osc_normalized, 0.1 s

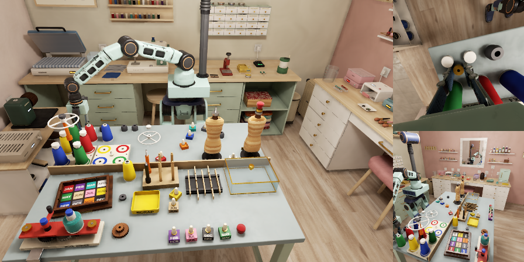R 316 -588 883, 0 0 -100, -5 100 0, 29. Base. Camera 1508 -73 1683, -82 9 -57, 9 100 3

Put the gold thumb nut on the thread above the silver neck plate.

[0.000, -0.001, 0.013, 0.000, 0.000, 0.000, 0.73, 0.000, 0.000, 0.000]
